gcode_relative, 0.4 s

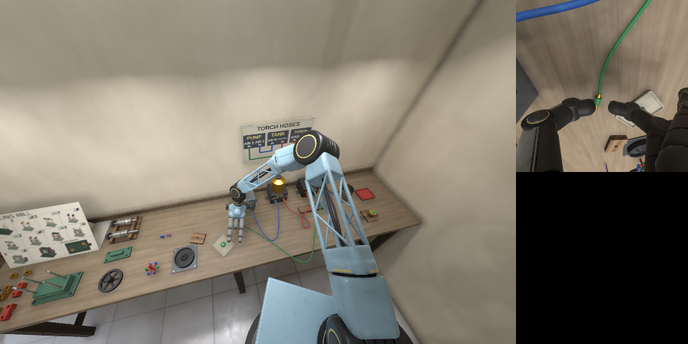R 489 499 844, -21 11 -97, -93 -32 17, 19, tips 0 -22 158, 30 124 157, 0 20 160, -30 125 157. Base. Head 15 45. Camera 19 225 1814, 68 19 -71, 27 -96 0

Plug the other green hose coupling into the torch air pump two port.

G91 G1 X-0.4 Y-5.9 Z-28.3 A0.1 B-0.3 C-1.1 S18.8
